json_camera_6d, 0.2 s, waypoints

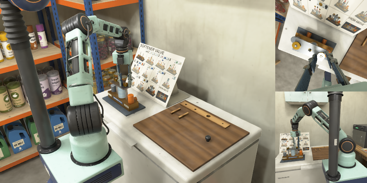R -69 -50 1449, 7 88 47, 96 7 -26, 37. Base. Camera 784, -7 -88 -46
{"arm": {"position": [-0.069, -0.050, 1.449], "rotation": [0.260, -0.466, 0.846, 0.963, 0.065, -0.260], "gripper": 0.037}, "base": [0.000, 0.000, 0.000]}

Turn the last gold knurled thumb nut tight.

{"arm": {"position": [-0.068, -0.051, 1.449], "rotation": [0.242, -0.467, 0.850, 0.968, 0.057, -0.245], "gripper": 0.037}, "base": [0.000, 0.000, 0.000]}
